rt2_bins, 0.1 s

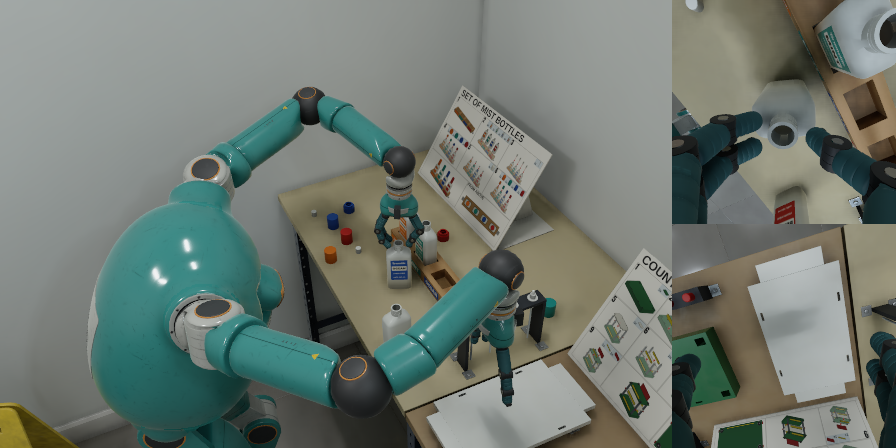R 551 -329 1030, 0 -1 -100, 0 100 -1, 126, tips 0 -75 146, 12 74 147, -12 74 147. L 491 170 929, -3 1 -100, 94 -35 -3, 33, tips 0 26 145, 12 -25 146, -12 -25 146. Base. Camera 204 -1132 2078, 8 77 -63, 98 -17 -8

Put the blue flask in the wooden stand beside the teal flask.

0 128 128 128 128 128 128 0 128 128 128 128 128 128 128 128 128 128 128 126 128 128 128 205 128 127 128 128 129 128 128 129 128 128 128 128
